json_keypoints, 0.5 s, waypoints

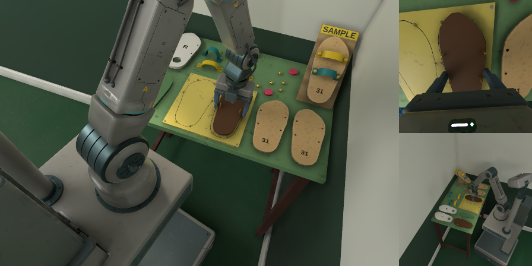R 455 -84 32, 0 1 -100, 22 -98 -1, 87. Base. Camera -94 -294 700, 50 29 -82, 55 -84 3
{"arm": {"points": [455.3, -84.7, 151.5, 443.0, -31.8, 32.0, 466.6, -135.7, 31.1]}, "base": [0.0, 0.0, 0.000]}

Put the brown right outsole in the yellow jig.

{"arm": {"points": [455.0, -84.0, 143.1, 442.9, -31.4, 23.6, 466.4, -134.7, 22.7]}}
